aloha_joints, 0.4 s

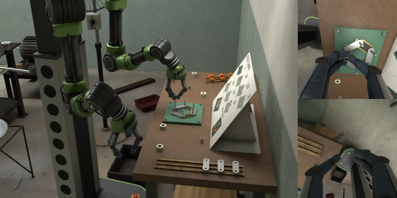R joints 43 -6 128 43 -110 116, 360 -385 97, 0 0 -100, -77 -64 0, 33, tips 0 -26 145, 12 24 146, -12 24 146. L joints -25 -14 132 -20 -84 -151, 391 117 83, -1 -1 -100, 99 14 -1, 1, tips 0 10 145, 12 -9 147, -12 -7 147. Torso joints 656. Base. Camera 825 -1350 820, -32 84 -44, 94 35 -3
[-0.435, -0.237, 2.313, -0.354, -1.472, -2.636, 0.01, 0.000, 0.010, 0.145, 0.012, -0.009, 0.147, -0.012, -0.007, 0.147, 0.751, -0.110, 2.240, 0.744, -1.914, 2.032, 0.26, 0.000, -0.026, 0.145, 0.012, 0.024, 0.146, -0.012, 0.024, 0.146, 0.656, 0.000, 0.000, 0.000]

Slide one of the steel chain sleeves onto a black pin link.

[-0.435, -0.243, 2.303, -0.357, -1.459, -2.632, 0.00, 0.000, 0.007, 0.144, 0.012, -0.004, 0.145, -0.012, -0.006, 0.147, 0.751, -0.110, 2.240, 0.744, -1.914, 2.032, 0.26, 0.000, -0.025, 0.145, 0.012, 0.024, 0.146, -0.012, 0.024, 0.146, 0.656, 0.000, 0.000, 0.000]
